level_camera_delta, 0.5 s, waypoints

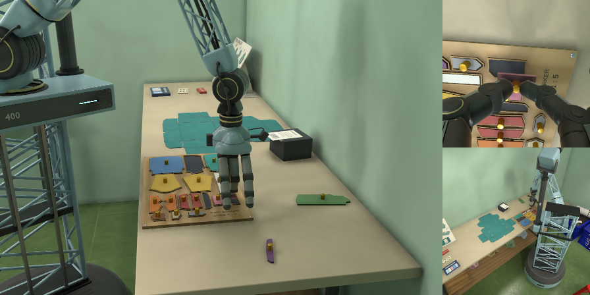R 25 528 1087, 0 100 -1, 18 -1 -98, 7, tips 0 -16 175, 30 96 175, 0 14 178, -30 107 171. Base. Camera 582, 0 36 93, 100 0 0

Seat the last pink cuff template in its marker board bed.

R507505515500500500493t500509497i500499500m500486495r500500500 B500500500
